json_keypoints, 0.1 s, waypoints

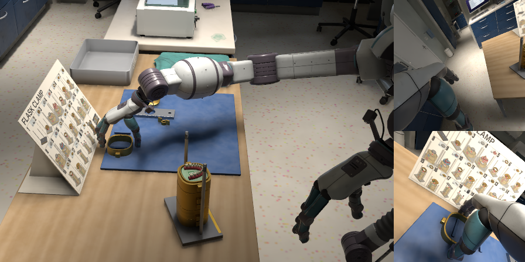R 993 -194 38, 0 1 -100, 100 -5 0, 101, tips 21 -2 153, 33 119 155, 9 119 155. L 476 491 322, 1 0 -100, -92 -39 -1, 119, tips 22 14 152, 30 -130 154, 6 -130 154. Base. Camera 792 1243 1019, -4 -84 -54, -100 2 4
{"right": {"points": [993.6, -195.0, 158.0, 932.8, -191.1, 38.2, 1053.5, -197.2, 37.8], "thumb": [21.2, -2.4, 153.0], "index": [33.3, 118.8, 154.9], "middle": [8.8, 119.0, 154.6]}, "left": {"points": [474.7, 491.6, 441.9, 411.6, 464.4, 321.4, 539.7, 518.3, 322.3], "thumb": [21.5, 13.7, 151.9], "index": [29.9, -129.6, 153.6], "middle": [5.8, -130.1, 154.5]}, "base": [0.0, 0.0, 0.000]}

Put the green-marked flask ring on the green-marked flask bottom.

{"right": {"points": [993.0, -195.1, 158.7, 932.3, -191.2, 38.8, 1053.6, -197.3, 38.6], "thumb": [21.3, -1.0, 153.0], "index": [33.3, 118.9, 154.9], "middle": [8.7, 118.6, 154.4]}, "left": {"points": [475.5, 491.6, 442.0, 411.9, 464.9, 321.7, 540.5, 517.6, 322.3]}, "base": [0.5, -0.6, -0.001]}
